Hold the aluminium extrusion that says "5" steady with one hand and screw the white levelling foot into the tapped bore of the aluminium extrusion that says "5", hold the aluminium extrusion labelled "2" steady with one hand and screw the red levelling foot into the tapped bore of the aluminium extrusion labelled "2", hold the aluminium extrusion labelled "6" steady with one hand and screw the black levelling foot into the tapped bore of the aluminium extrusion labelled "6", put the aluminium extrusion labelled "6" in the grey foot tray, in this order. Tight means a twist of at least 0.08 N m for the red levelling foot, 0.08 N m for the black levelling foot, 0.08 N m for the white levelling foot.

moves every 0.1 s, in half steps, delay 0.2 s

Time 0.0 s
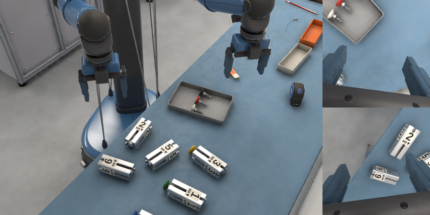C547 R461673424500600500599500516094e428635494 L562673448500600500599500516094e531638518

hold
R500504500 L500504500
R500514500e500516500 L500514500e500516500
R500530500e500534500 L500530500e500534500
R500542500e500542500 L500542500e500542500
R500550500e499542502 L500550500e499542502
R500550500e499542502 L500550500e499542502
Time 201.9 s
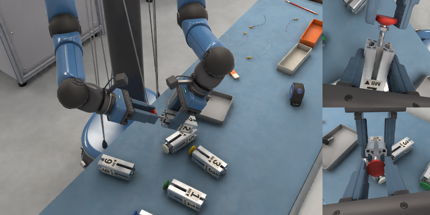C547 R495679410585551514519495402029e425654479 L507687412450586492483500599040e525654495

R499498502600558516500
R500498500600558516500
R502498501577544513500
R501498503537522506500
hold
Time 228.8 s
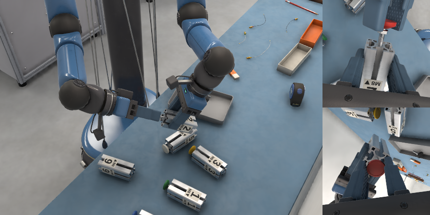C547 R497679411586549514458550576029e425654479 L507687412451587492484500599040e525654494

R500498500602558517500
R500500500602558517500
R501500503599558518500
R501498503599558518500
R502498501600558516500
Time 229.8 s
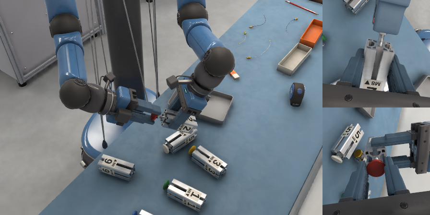C547 R497679410585550513550414502029e425654480 L507687412450586492484500599040e525654495

R502498501600558516500
R502498501600558516500
R502498501600560516500
R501498503600560516500
R499498502600558516500
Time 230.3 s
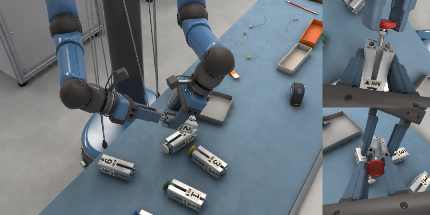C547 R497679411585551514534467412029e426654479 L507687412450586492483500599040e525654495

R500498500601558515500
R502498501600560516500
R502498501600558516500
R502498501594554515500
R500498500558534510500
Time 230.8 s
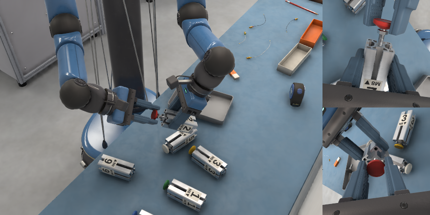C547 R497679411585551514479558421029e426654479 L507687412450586492484500599040e525654495

hold
R499498502503502499500
hold
R502498501
R502498501500500500506
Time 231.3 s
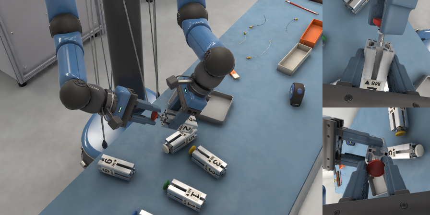C547 R497680411585550514461579453029e426654479 L507687412450586492484500599040e525654495

hold
hold
hold
R499500502492496498500
R499500502456474493500
R500500500419452487500
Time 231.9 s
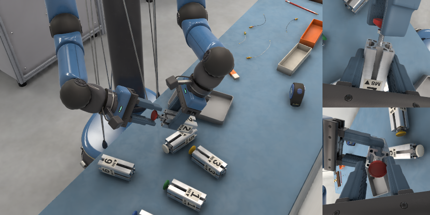C547 R497679411585550514462579452035e426654479 L507688412451587492484500599040e525654495

R500500500405444484500
R499500502401442482500
R499500502400440484500
R500500500400442484500
R500498500401442482500
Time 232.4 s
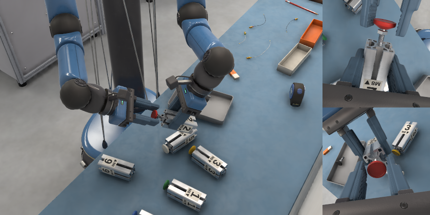C547 R497680411585550514505519402035e426654479 L507687412451587492484500599040e525654495

R499498502400440484500
R499500502398440483500
R500500500401442482500
R500500500401442482500
R500498500400442484500
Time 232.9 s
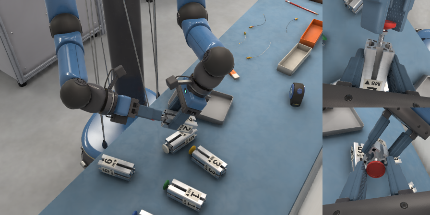C547 R497680411585551514549432446035e426654479 L507687412451587492484500599040e525654495

R499498502400442484500
R499500502400440484500
R500500500400442484500
R500498500398442483500
R499498502398440483500
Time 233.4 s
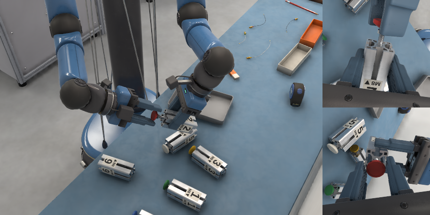C547 R497680411585550514541419541035e426654480 L507687412451587492484500599040e525654495

R499500502400442484500
R500500500400442484500
R500500500400442484500
R500498500400440484500
R499498502400440484500
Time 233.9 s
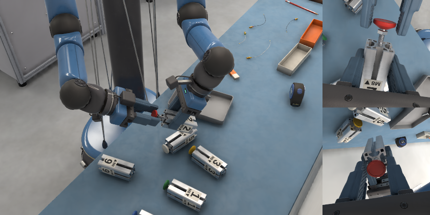C547 R497680411586550514489491599035e425654480 L507687412451587492484500599040e525654495

R499498502401442482500
R499500502401442482500
R500500500398442483500
R500500500406446485500
R501500503442466490500
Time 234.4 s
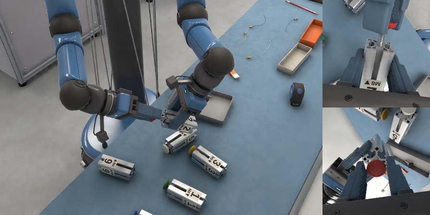C547 R497680411586550515448578535035e426654479 L507687412451587492484500599040e525654495

hold
R500498500
hold
hold
hold
R499500502500500500492
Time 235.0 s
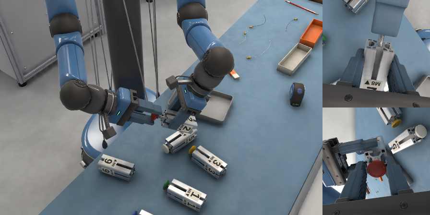C547 R497680411585550515450587495035e426654479 L507687412451587492484500599040e525654495

hold
hold
hold
R500498500522514505500
R500498500562538510500
R500498500591552516500
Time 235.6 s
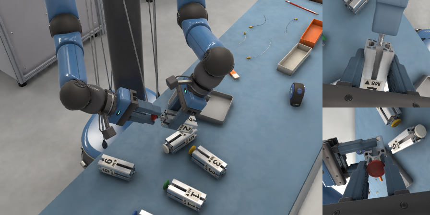C547 R497680411585550515450587497029e426654479 L507687412451587492484500599040e525654495

R500498500599556518500
R500498500600558516500
R501500503600560516500
R499498502599560518500
R500498500600558516500
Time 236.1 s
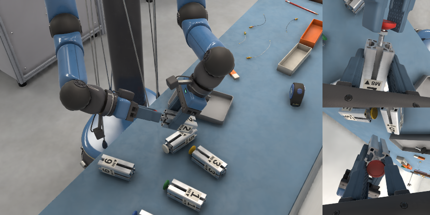C547 R497680411586550515458550576029e426654479 L507687412450586492483500599040e525654495

R500498500600558516500
R500498500600558516500
R500498500600558516500
R500500500602558517500
R499498502602558517500
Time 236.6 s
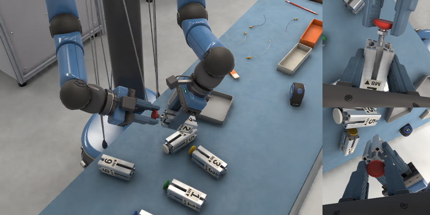C547 R497680411586550514515450585029e426654480 L507687412450586492484500599040e525654495

R499498502600558516500
R502498501600558516500
R502498501600558516500
R500498500600558516500
R499498502600560516500
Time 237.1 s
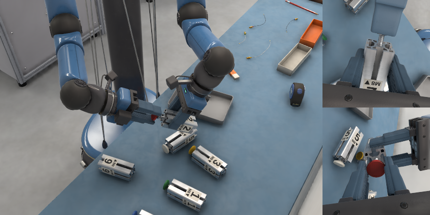C547 R497680411585550514551415491029e426654479 L507687412451587492483500599040e525654495

R499498502600560516500
R500498500600558516500
R500498500600558516500
R502498501600558516500
R502500501600558516500
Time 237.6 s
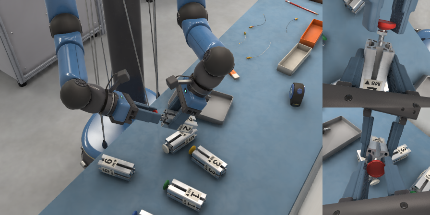C547 R497680411585550514529476407029e426654480 L507687412450586492483500599040e525654494

R499498502602558517500
R499498502602560517500
R500498500600560516500
R500498500577546513500
R500498500536520505500
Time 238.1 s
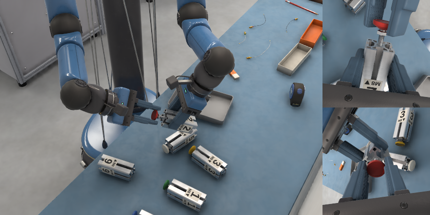C547 R497680411585550514474565429029e426654479 L507687412450586492484500599040e525654495

R502498501508504502500
hold
hold
R499498502498500499506
hold
hold
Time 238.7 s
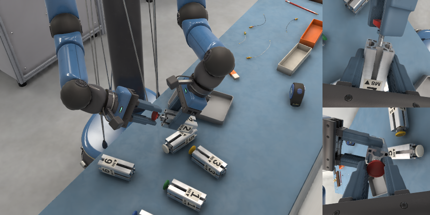C547 R497680411585550515461579452029e426654479 L507687412450586492483500599040e525654495

hold
hold
hold
R500500500478486495500
R500500500438464490500
